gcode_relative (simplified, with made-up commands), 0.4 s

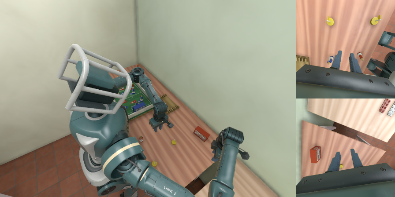R 461 -388 209, 1 0 -100, -84 -54 -1, 32. L 329 -71 148, 0 0 -100, -100 2 0, 25. Base. Camera 8 -433 925, 38 58 -72, 84 -54 1

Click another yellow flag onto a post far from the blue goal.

T2 G91 G1 X12.7 Y-12.7 Z0.0 A0.0 B0.0 C-1.0 S24.6
